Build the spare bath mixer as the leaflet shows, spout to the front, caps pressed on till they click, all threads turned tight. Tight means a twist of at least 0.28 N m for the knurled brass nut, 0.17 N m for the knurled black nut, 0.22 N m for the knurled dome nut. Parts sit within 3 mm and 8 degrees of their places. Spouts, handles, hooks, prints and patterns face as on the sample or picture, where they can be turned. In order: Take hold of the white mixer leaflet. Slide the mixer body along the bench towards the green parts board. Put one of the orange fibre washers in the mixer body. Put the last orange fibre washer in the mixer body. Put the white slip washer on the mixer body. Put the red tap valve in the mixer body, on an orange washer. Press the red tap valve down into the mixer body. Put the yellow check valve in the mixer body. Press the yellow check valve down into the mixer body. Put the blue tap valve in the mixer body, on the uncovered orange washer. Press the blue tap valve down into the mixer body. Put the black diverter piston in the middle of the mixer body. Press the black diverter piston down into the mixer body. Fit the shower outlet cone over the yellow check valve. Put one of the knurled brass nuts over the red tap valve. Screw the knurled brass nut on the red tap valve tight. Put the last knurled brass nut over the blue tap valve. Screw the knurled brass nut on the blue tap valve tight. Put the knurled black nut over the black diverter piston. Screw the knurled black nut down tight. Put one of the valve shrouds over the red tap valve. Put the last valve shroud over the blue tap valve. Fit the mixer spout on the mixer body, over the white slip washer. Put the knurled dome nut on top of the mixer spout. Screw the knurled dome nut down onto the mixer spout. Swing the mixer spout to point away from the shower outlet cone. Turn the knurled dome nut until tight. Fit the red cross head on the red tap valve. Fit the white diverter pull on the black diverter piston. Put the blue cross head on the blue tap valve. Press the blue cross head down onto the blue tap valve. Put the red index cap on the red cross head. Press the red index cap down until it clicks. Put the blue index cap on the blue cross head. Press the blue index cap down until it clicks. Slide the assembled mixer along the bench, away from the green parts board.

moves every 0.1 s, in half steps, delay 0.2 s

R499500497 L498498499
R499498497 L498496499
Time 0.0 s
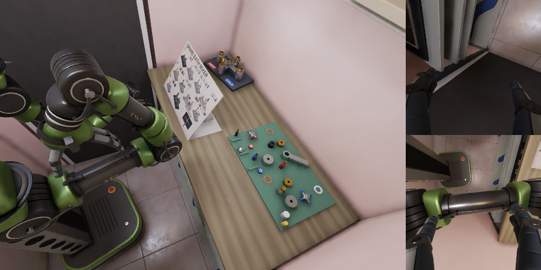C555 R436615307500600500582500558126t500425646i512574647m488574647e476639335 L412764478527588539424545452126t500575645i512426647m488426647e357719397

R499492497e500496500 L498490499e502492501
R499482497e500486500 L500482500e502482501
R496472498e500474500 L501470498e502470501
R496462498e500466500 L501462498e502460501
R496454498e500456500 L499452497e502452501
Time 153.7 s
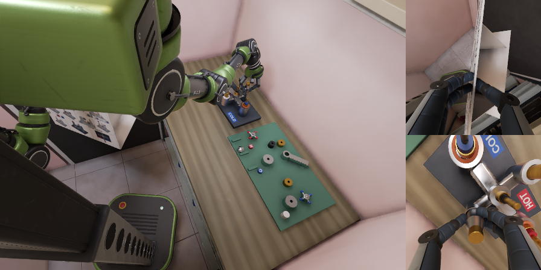C555 R573678452497600502401497515018t500482644i512513645m488521645e514615379 L369650401471596498536513592000t500507644i512494646m488493646e367651322

R498508496t500520492i500487495m500479492
R498500496500500500500t500507498i500496499m500492498
R498498496t500499500i500501500m500501500
Rt500498500i500502500m500502500
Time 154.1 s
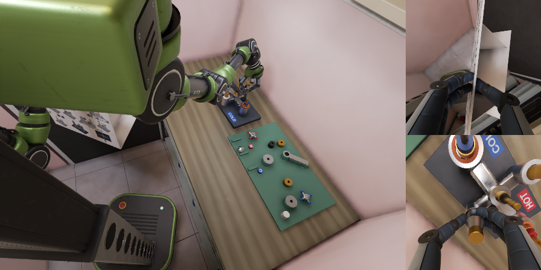C555 R573678452497600502401497515019t500482645i512513645m488521645e514615379 L369650401471596498536513592000t500507644i512494646m488493646e367651322

Rt500497500i500503500m500503500
Rt500496500i500504500m500503500
Rt500495500i500510500m500505500
Ri500509501m500503501
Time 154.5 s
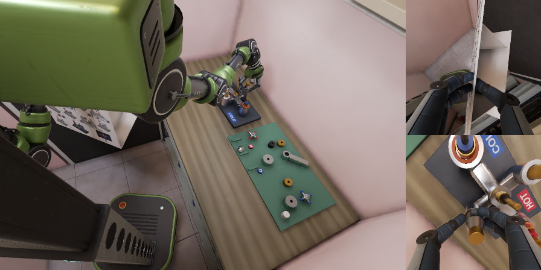C555 R573678452497600502401497515026t500478645i512517646m488525646e513616378 L369650401471596497536513592000t500507644i512494646m488493646e367651322

Rt500497501i500506501m500500501
R498492499
R498468499
R500438497t500496500i500504500m500503500
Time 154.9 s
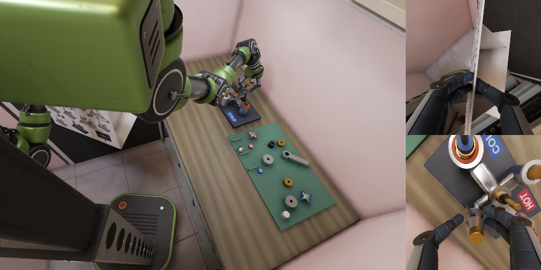C555 R573678452497600502401497515036t500473645i512525646m488527647e513616378 L369650401471596497536513592000t500507644i512494646m488493646e367651322

R503412492
R512404479
R539430446500502500500i500502500
R567466408
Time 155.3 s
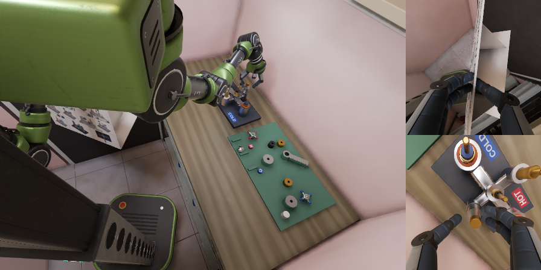C555 R573668452497600502401497515042t500470646i512529647m488529647e513617378 L369650401471596497536513592000t500507644i512494646m488493646e367651322

R586498377500504500500
R593510360
R591514353498504499500
R584516349498504499500
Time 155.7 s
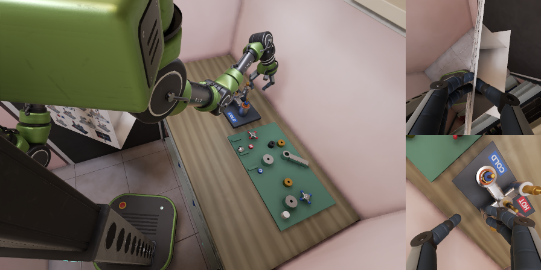C555 R584663437497600502401497516044t500469646i512530647m488530647e517621372 L369650401471596497536513592000t500507644i512494646m488493646e367651322

R577520346
R569524343498504499500
R561526340
R554528337500504497500
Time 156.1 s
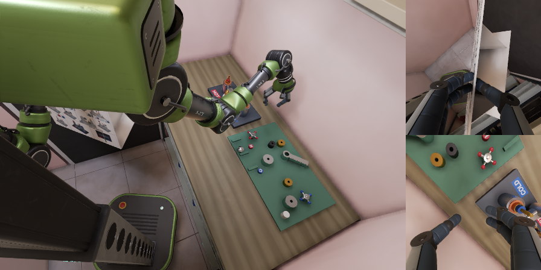C555 R598666412497600502402497518044t500469646i512530647m488530647e521628358 L369650401471596497536513592000t500507644i512494646m488493646e367651322

R545532335
R538534335500504497500
R529538333498504499500
R522540333498504499500
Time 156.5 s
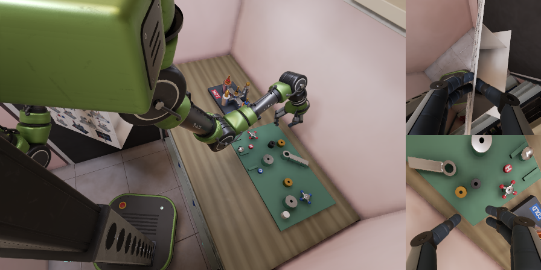C555 R608671386498600502402498520044t500469646i512530647m488530647e521635345 L369650401471596497536513592000t500507644i512494646m488493646e367651322

R513544332498504499500
R504546333
R498548336498504499500
R490548343
